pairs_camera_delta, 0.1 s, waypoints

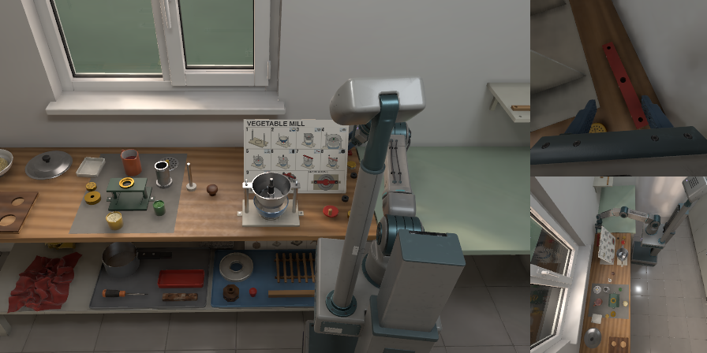R 351 -138 1963, -57 51 64, 25 -64 73, 71. Base. Camera 1272, 1 -75 -67

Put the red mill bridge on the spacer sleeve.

position x=-8 y=+6 z=+9 rotation rx=+0.2 ry=-0.2 rz=-0.4 | base forward=+0 left=+0 turn_left=+0.0
